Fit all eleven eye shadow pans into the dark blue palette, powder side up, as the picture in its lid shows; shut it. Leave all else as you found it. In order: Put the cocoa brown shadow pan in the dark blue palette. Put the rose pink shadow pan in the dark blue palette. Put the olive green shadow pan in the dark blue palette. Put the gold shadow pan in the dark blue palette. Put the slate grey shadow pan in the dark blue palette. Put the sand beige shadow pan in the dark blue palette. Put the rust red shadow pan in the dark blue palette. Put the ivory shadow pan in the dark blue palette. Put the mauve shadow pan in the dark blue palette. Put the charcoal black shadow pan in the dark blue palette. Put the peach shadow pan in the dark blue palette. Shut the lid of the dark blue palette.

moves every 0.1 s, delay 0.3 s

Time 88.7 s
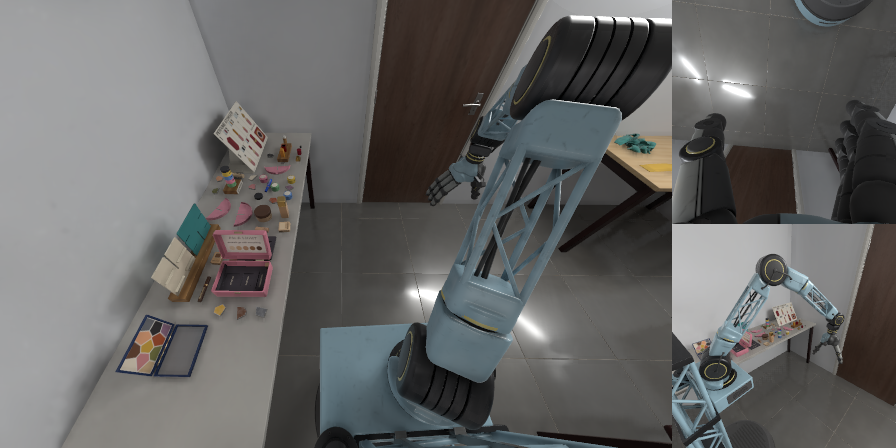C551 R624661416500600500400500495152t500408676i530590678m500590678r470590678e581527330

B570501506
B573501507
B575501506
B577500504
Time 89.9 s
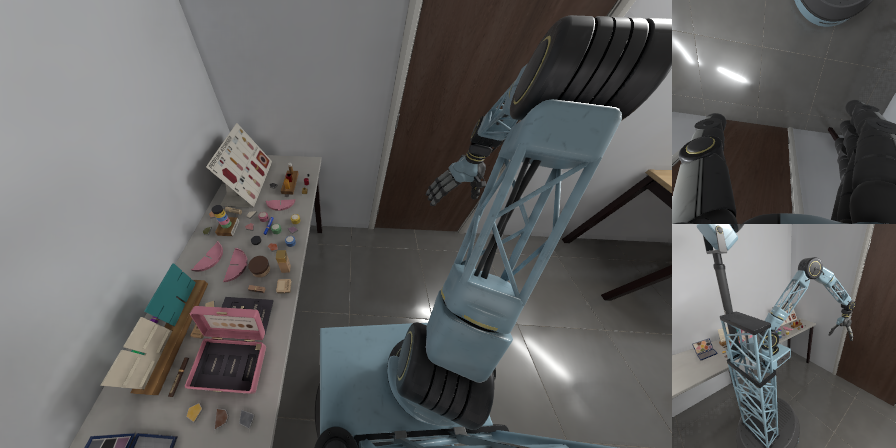C551 R624661416500600500400500495152t500408676i530590678m500590678r470590678e580527330

B572501507
B569500506
B565500504
B560500504
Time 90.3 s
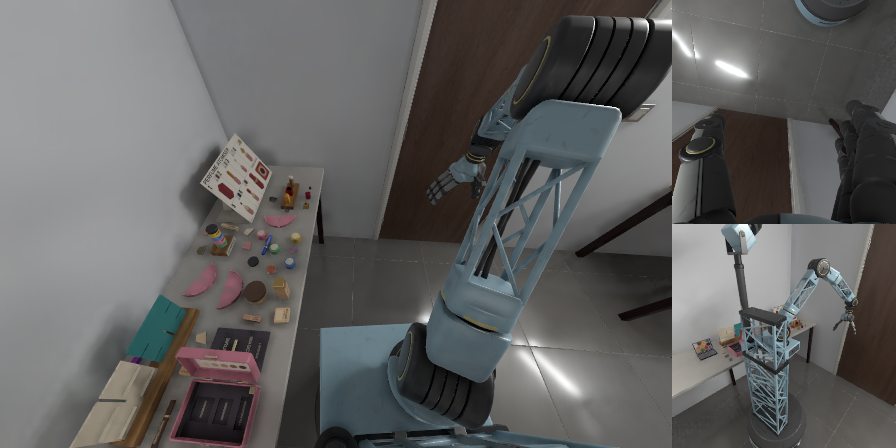C551 R624661416500600500400500495152t500408676i530590678m500590678r470590678e580527330

B555500505
B551500505
B546500504
B540500504
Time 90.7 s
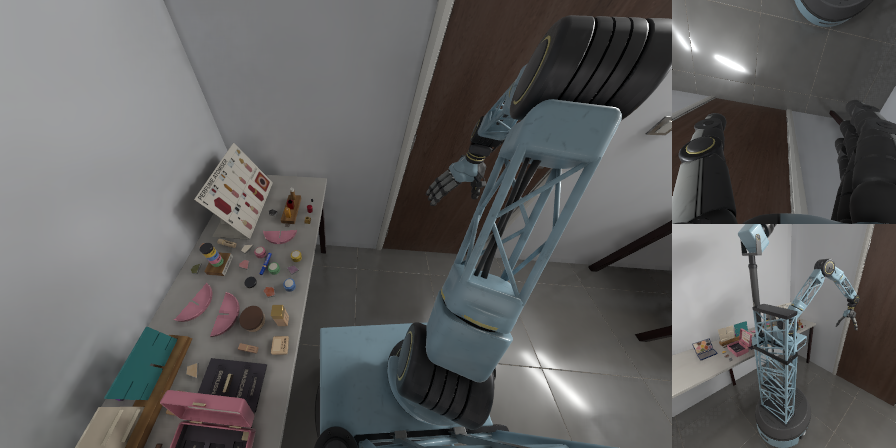C551 R624661415500600500400500495152t500408676i530590678m500590678r470590678e580527330

B534500503
B528500503
B522500502
B516500501
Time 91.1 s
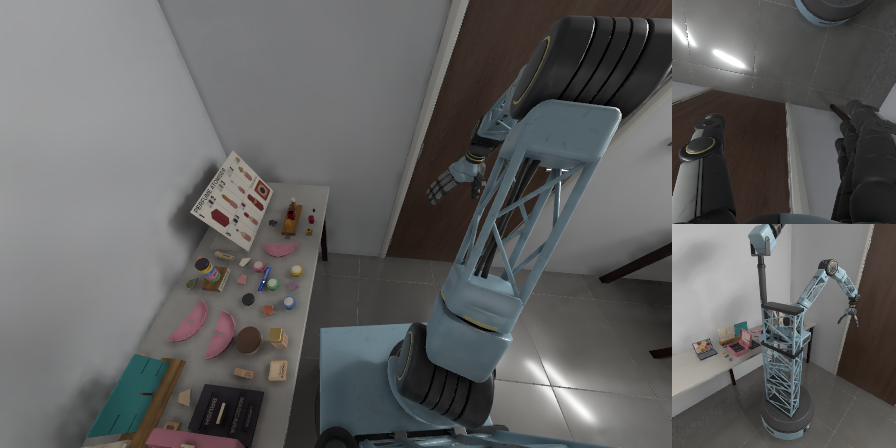C551 R624661415500600500400500495152t500408676i530590678m500590678r470590678e581527330

B510500500
B504500501
B500500505
B499500511
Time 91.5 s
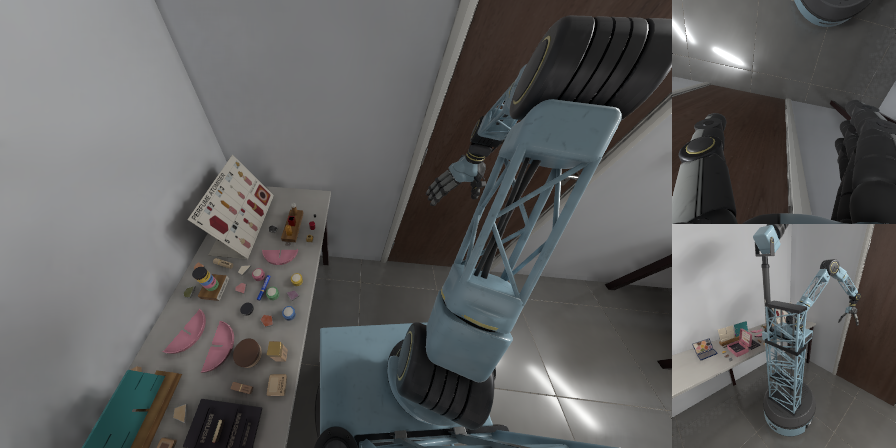C551 R624661415500600500400500495152t500408676i530590678m500590678r470590678e580527331

B500500519
B500500527
R498500501 B500500535
B500500542
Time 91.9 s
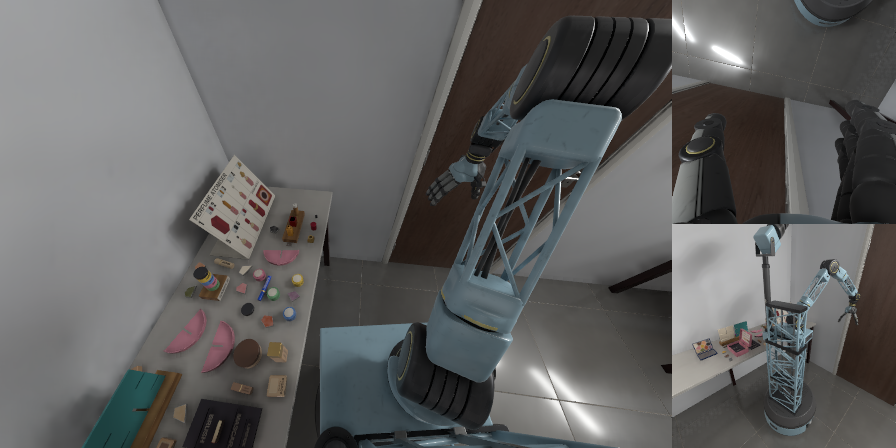C551 R624661416500600500400500495152t500408676i530590678m500590678r470590678e580527330

B500500549
B500500555
B500500560
B500500565
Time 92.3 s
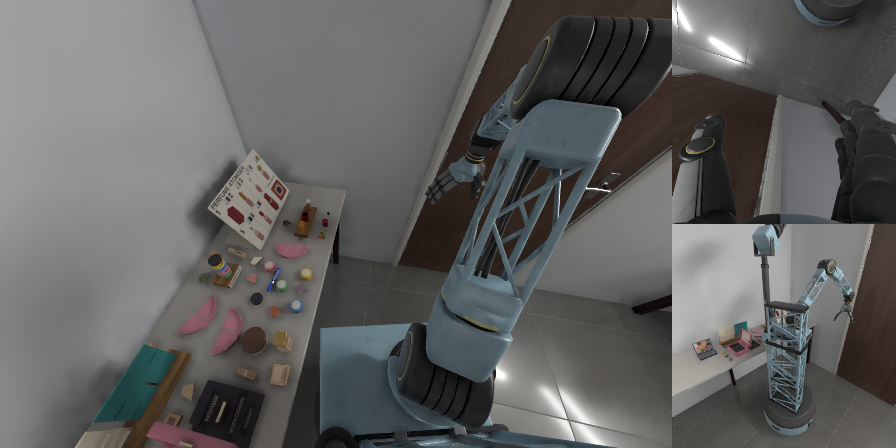C551 R624661416500600500400500495152t500408676i530590678m500590678r470590678e580527330

R499500500 B500500570
B500500575
B500500579
B500500582
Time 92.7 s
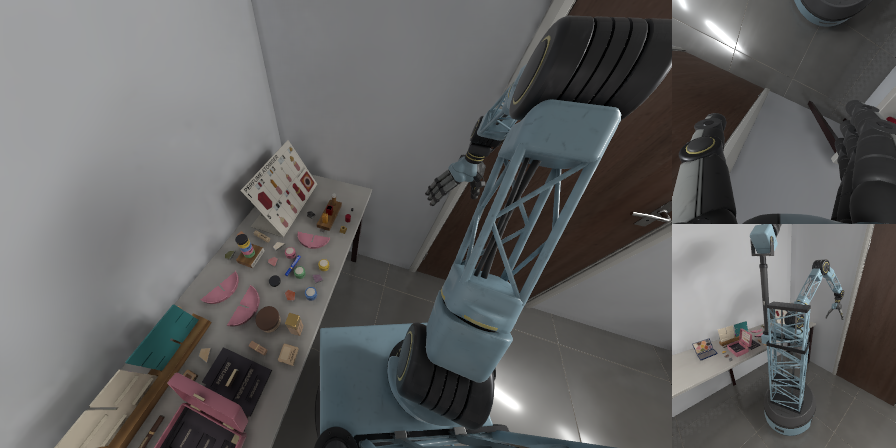C551 R624661416500600500400500495152t500408676i530590678m500590678r470590678e580527330

R499500500 B500500583
B500500585
B500500586
B500500587
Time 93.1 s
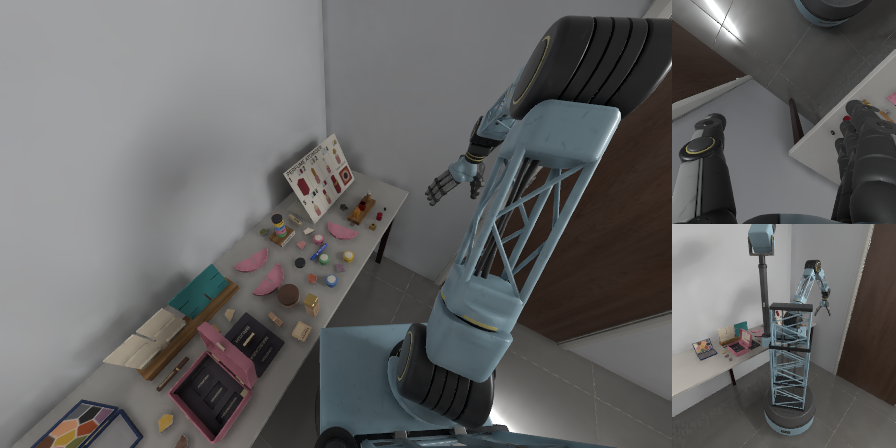C551 R623661416500600500400500495152t500408676i530590678m500590678r470590678e580527330

B500500586
B500500584
B500500582
B500500580
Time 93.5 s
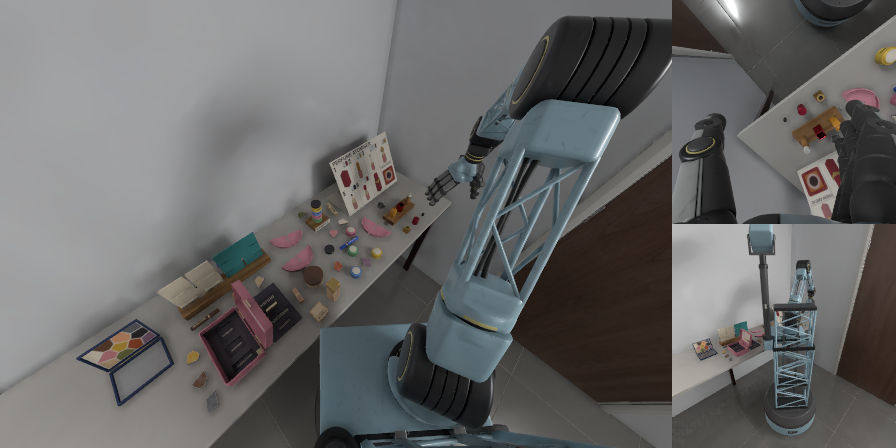C551 R623661416500600500400500495152t500408676i530590678m500590678r470590678e580527330

B500500578
B500500574
B500500569
R501499500 B500500564
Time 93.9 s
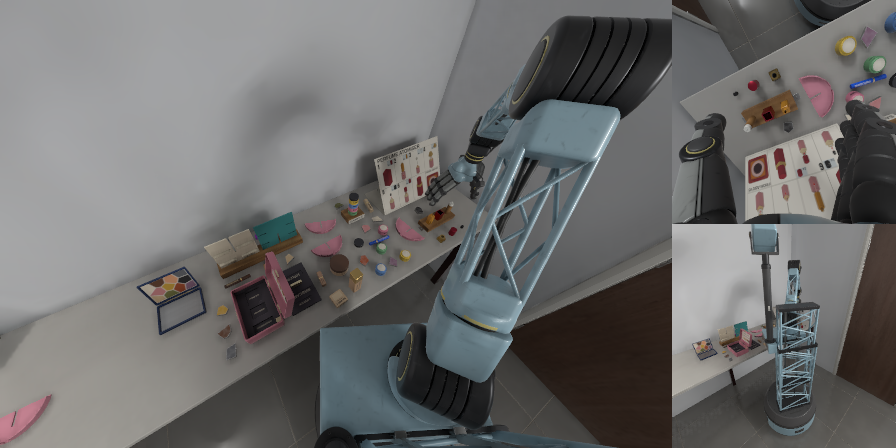C551 R623661416500600500400500495152t500408676i530590678m500590678r470590678e580527330

B500500559
R501500500 B500500553
B500500546
R501500499 B500500539
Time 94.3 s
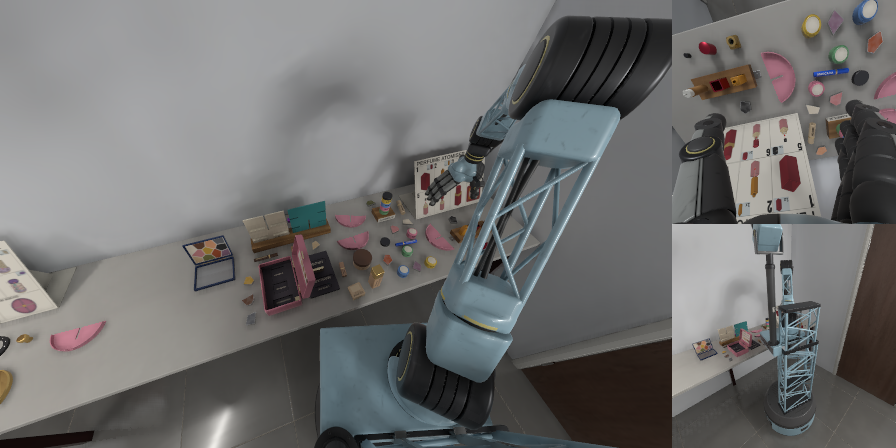C551 R623661416500600500400500495152t500408676i530590678m500590678r470590678e580527330

B500500532
B500500525
R501500500 B500500518
R502500499 B500500511
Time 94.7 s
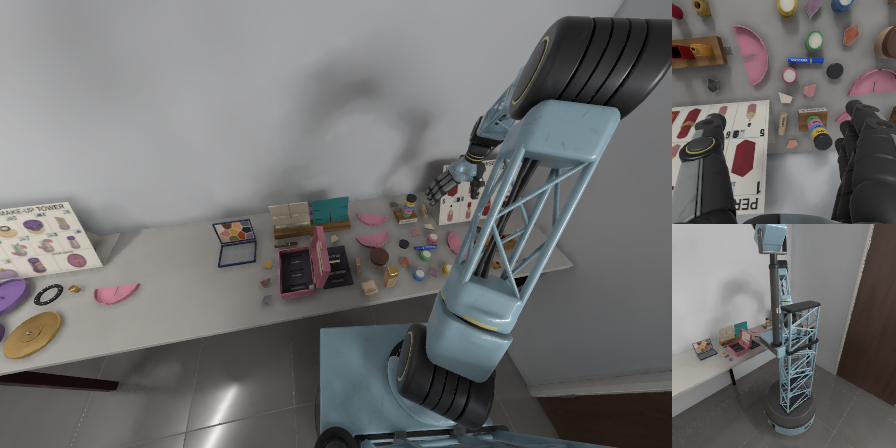C551 R624661416501600500400501495152t500408676i530590678m500590678r470590678e580527330

hold
hold
hold
hold
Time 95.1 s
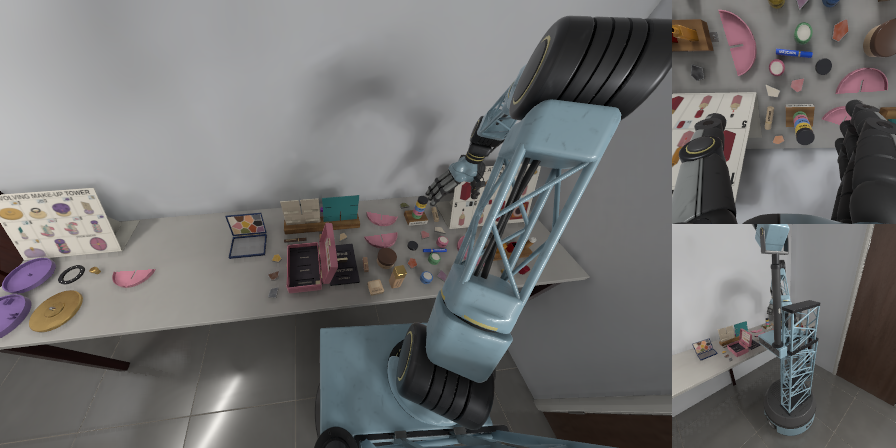C551 R624661416501600500400501495152t500408676i530590678m500590678r470590678e581527330

Ri500502499r500502499
Ri500510495r500510495
Ri500520490r500520490
Ri500523487r500523487
Ri500524484r500524484
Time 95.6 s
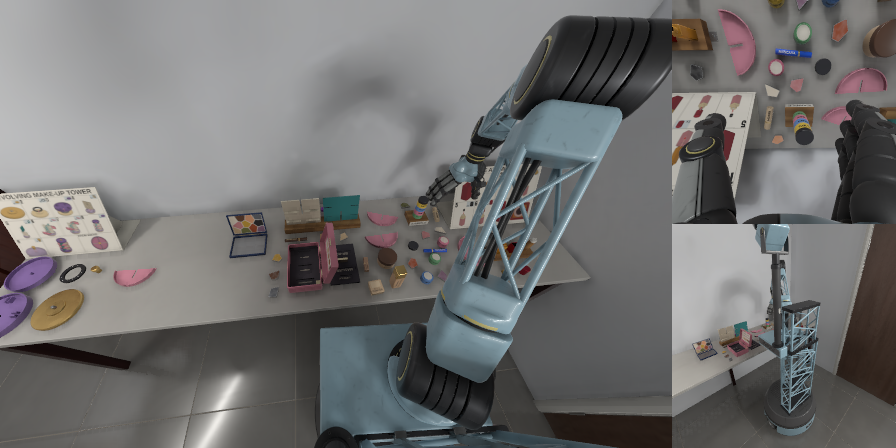C551 R624661415500600500400500495152t500408676i530591678m500590678r470591678e581527330

hold
Ri500510492r500510492
hold
hold
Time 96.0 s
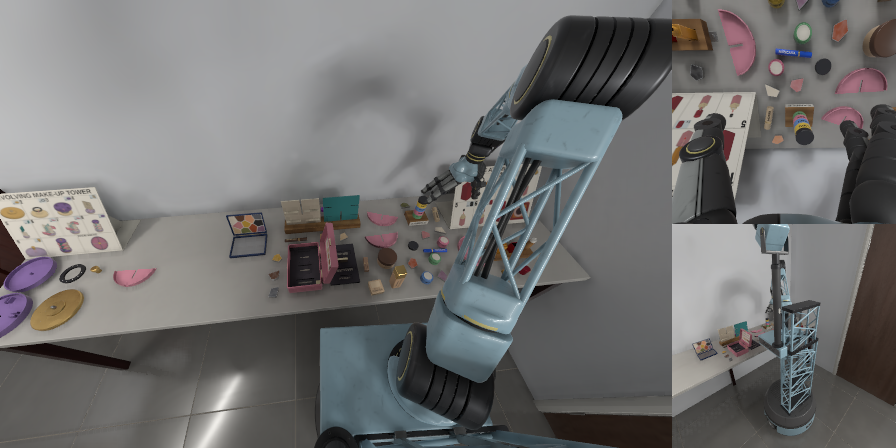C551 R624661415500600500400500495152t500407676i530618662m500590678r470618662e581527330

R492500500t500503500m500497500
R482501499t500507500m500494500
R465503498501500500500t500509500m500491500
R451504497502501501500t500510500m500490500
R437505496t500510499m500490499
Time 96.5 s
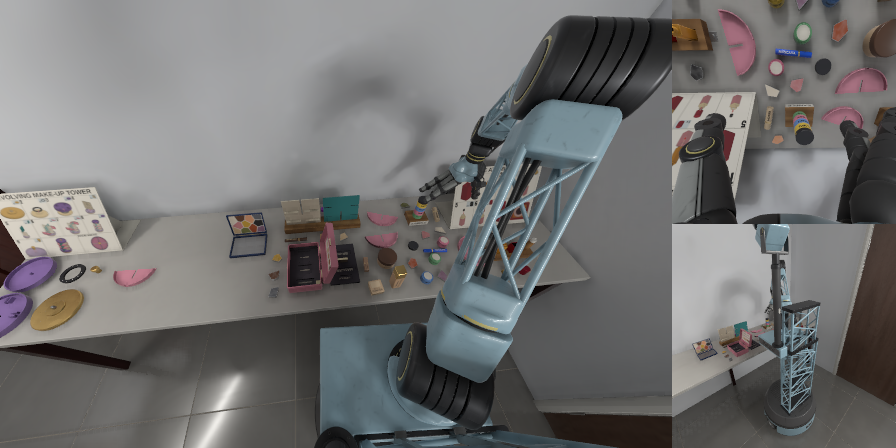C551 R623661415500600500400500495152t500408676i530625657m500589678r470625657e580527330

R430505495502501501500t500508499m500491499
R426507495502501501500t500507500m500497500
R425506495502501501500t500502500m500499500
R425506496502501501500t500503502i500498502m500487502r500498502
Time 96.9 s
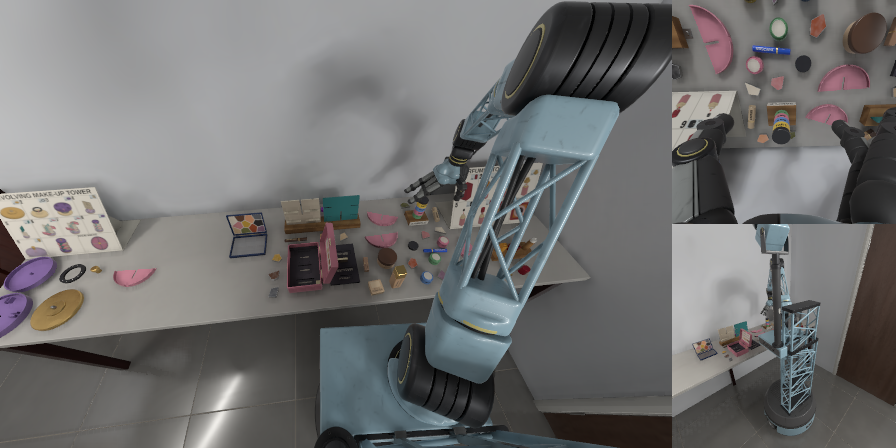C551 R605663415500600502400500496133t500420676i530625657m500577679r470625657e573523327

R425506496t500497500i500499500m500499500r500499500e469495496
R425508495502500502500t500501499m500500499e470497497
R425508494502500502500t500503500m500498500e470498498
R425508494502500502500t500513501i500500499m500481501r500500499
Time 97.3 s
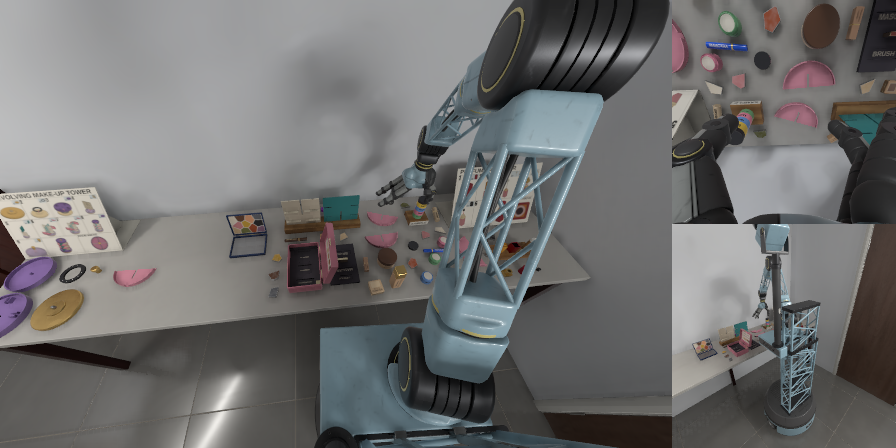C551 R575665413499600505400499497122t500425677i530625657m500570679r470625657e561520324

R425508494502499501500t500502500i500505495m500502500r500505495
R426509494502498501500t500499499i500505496r500505496
R426510493502498501500i500505496r500505496
R426511491502498501500i500505496r500505496
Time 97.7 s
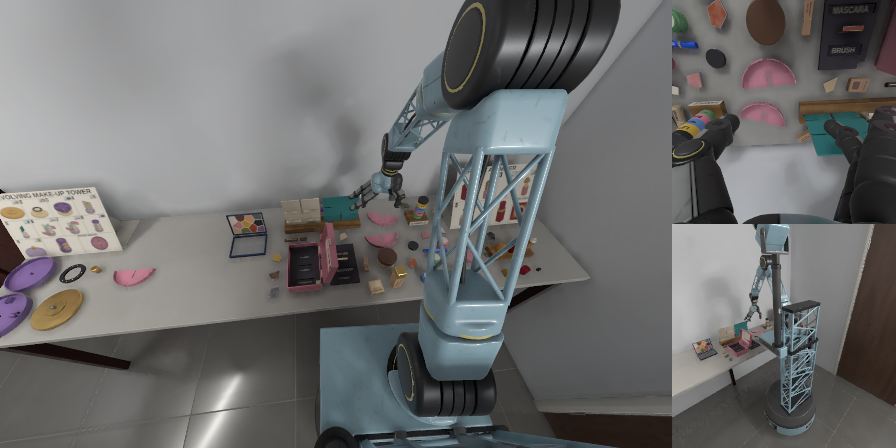C551 R545668411498600508400498498112t500428677i530619662m500563679r470619662e549519324

R426513491503497501500i500504496r500504496
R426514491503496500500
R427514491503497500500i500503497r500503497e458510501
R426514491503497500500i500505496r500505496e456512501
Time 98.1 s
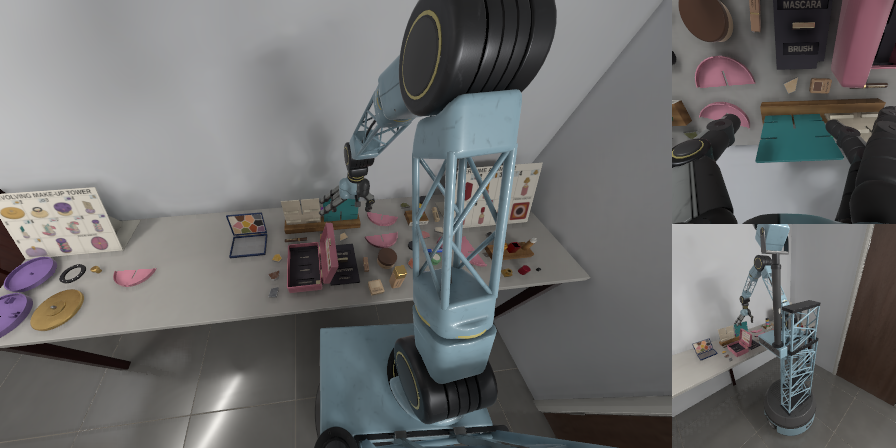C551 R519672409497599510400497496119t500428676i530621660m500570678r470621660e536520324

R426515491i500503497r500503497e456514500
R427516491502498501500r500503497e455517499
R427516491503499501500i500501499r500501499e453518497
R427516491503499500500
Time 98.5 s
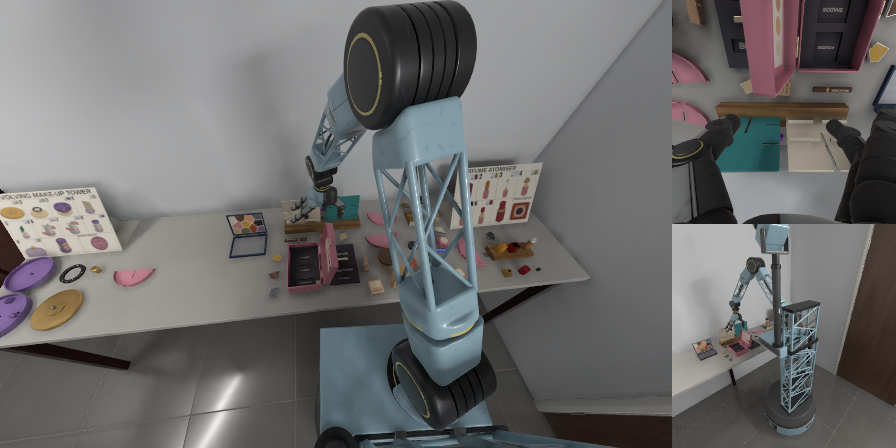C551 R489678406497599513400498492119t500428676i530621660m500570678r470621660e520524325

R427516490503500500500
R428517491503500500500
R427517491503500500500
R427516491503500500500
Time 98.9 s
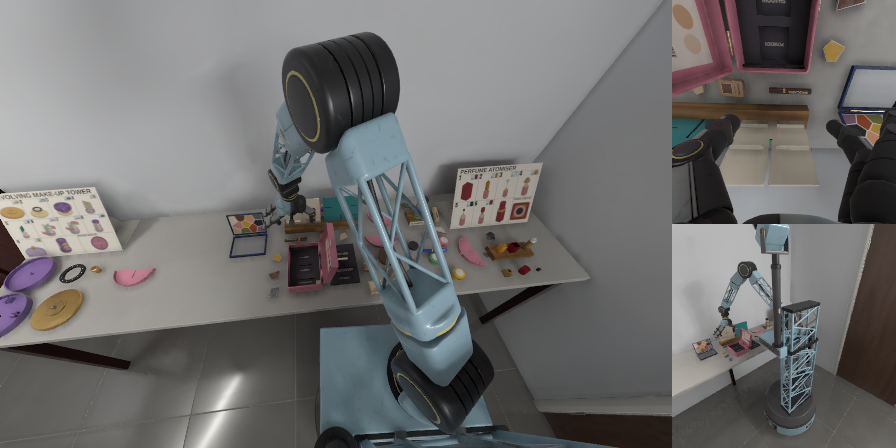C551 R455685402497599517401498490119t500428676i530625657m500570678r470625657e501532325

R429517491503501500500
R435515492503501500500
R444513492503500500500e463528487
R460509495503500501500e474521489
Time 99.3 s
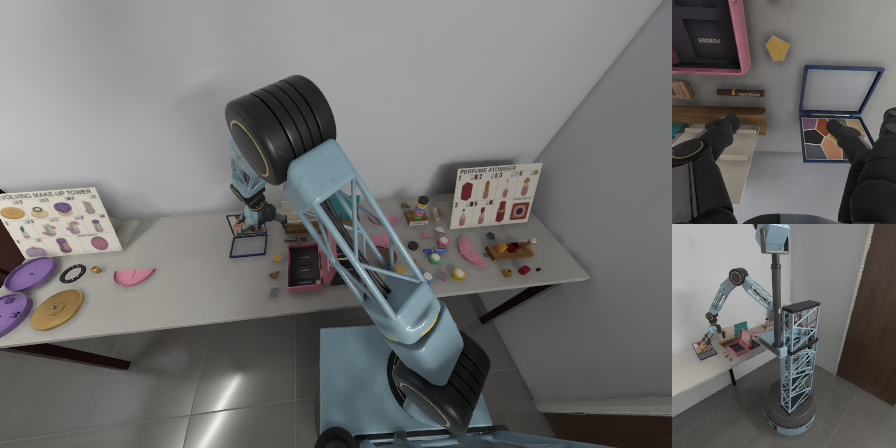C551 R426692399498598520400500490119t500428676i530625657m500570678r470625657e481543322

R474506497e484514493
R489502500
R497500500
hold
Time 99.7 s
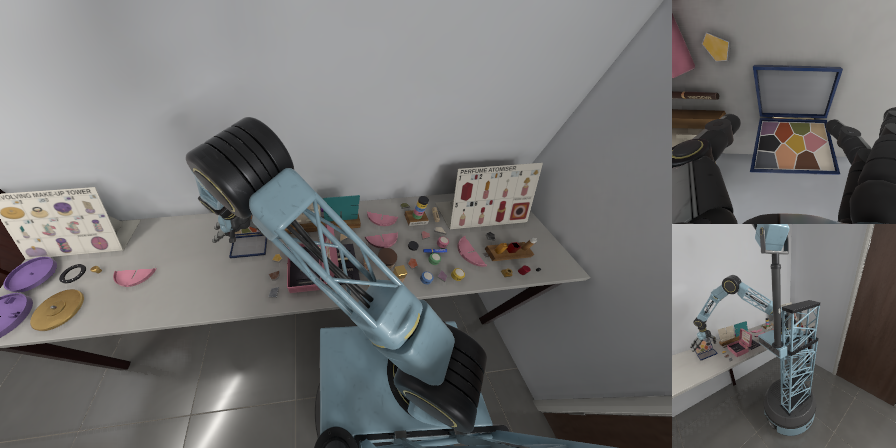C551 R403697396499597523400501491120t500428676i530625657m500570678r470625657e466554317

hold
hold
R502500499499498500500t500502500m500499500
R505500498499497500500t500505500m500495500
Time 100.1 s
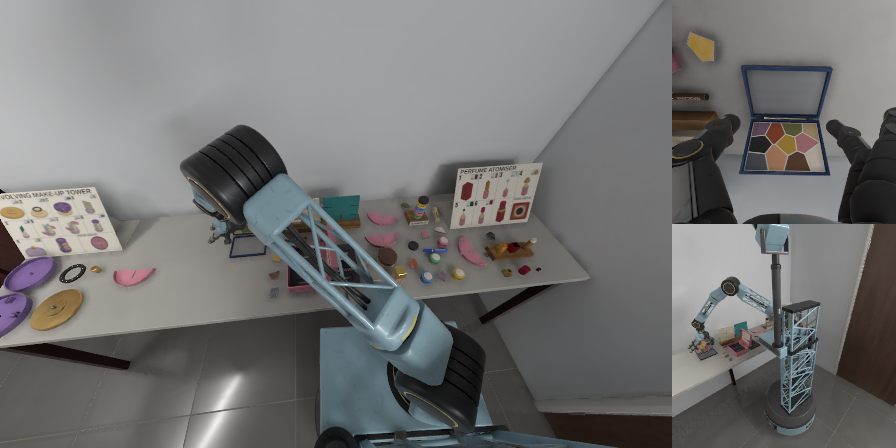C551 R400697396498597524400500492120t500428676i530625657m500570678r470625657e464556317

R506501498499496500500t500509500m500492500
R506502496498495500500t500511500m500490500
R508503494497493501500m500489500
R511503492497490501500t500506500m500489500
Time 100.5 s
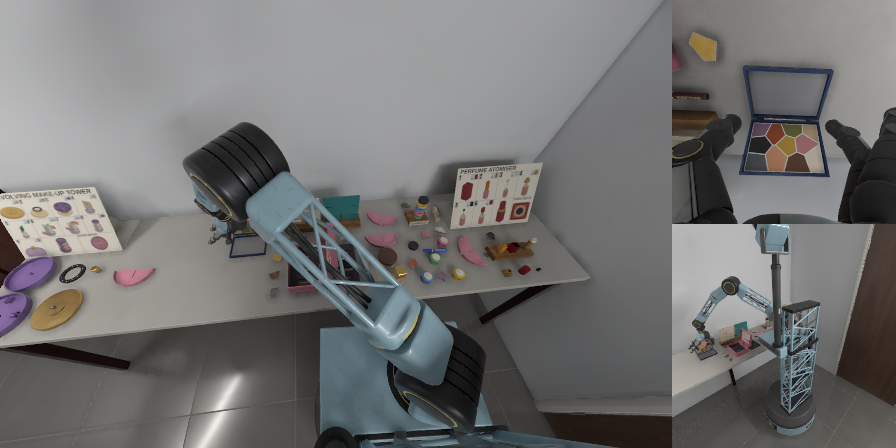C551 R401698395497597523401500489114t500430676i530625657m500568678r470625657e465555317

R513503491496488501500t500505500m500488500
R513504489496488500500t500506500m500488497
R514505489495487500500t500508500m500488492
R515505487495485500500t500508500m500489487
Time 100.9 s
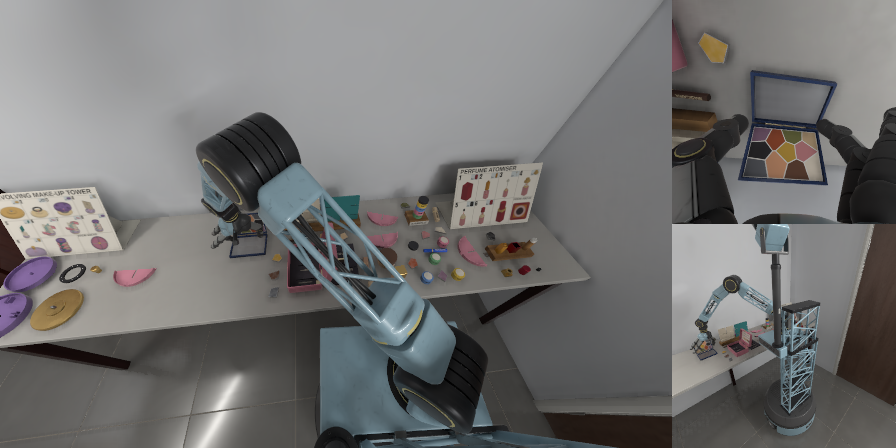C551 R404699392494598520403499477092t500439676i530625657m500555678r470625657e470553321

R517505487494484500500t500509499m500490485
R517505487494484499500t500509494m500491490
R517506486494484499500t500511489m500491495
R517506486494483498500t500511485m500490499
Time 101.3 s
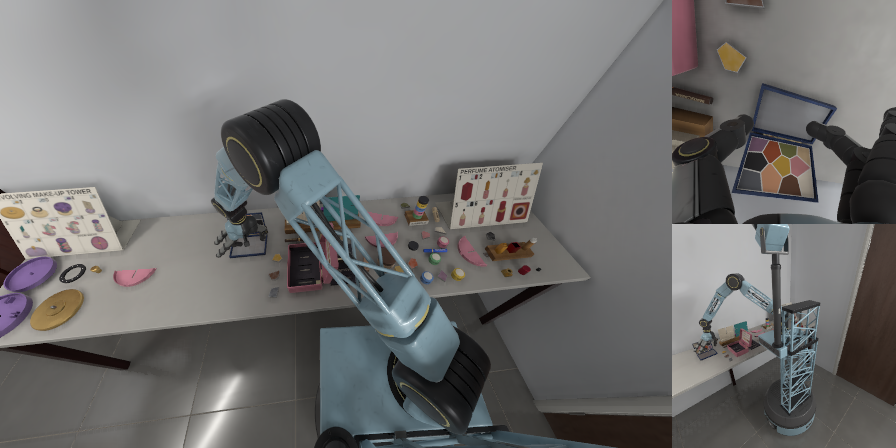C551 R410701387491599512409497459068t500447676i530625657m500538668r470625657e477550327

R518506486494483498500t500511487m500494500
R518506487494484498500t500509492m500495500
R518507487494484498500t500507497m500496500
R518507487494484497500t500505499
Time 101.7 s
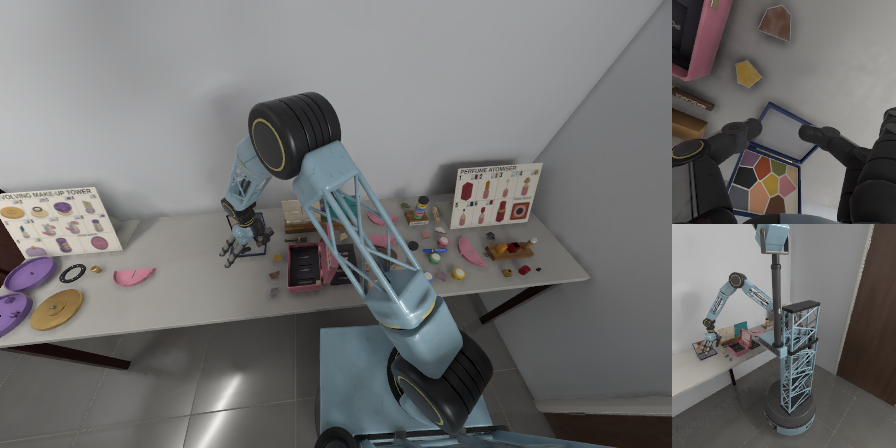C551 R417703382492600502421495439042t500461664i530625657m500527660r470625657e485549334

R517507486495484497500t500505501
R517507486495484497500t500505501
R517507486495484496500t500502500i500499501m500498499r500499501
R517508486495485496500t500504498i500496504m500493497r500496504e502505506
